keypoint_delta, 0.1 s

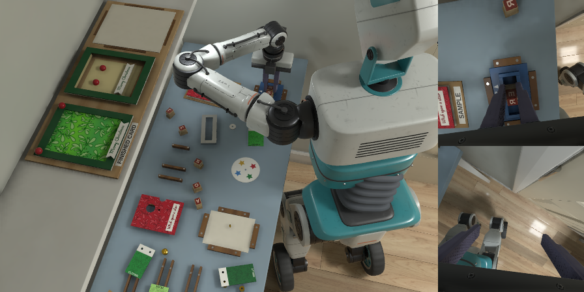R 532 1043 967, 0 100 0, 99 0 16, 128. L 107 1275 1000, 0 100 0, 97 0 -24, 21. Base. Camera 1313, -5 86 51, 100 6 0

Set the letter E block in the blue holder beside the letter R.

R500500500 L499504499480500505520500495 B500500500
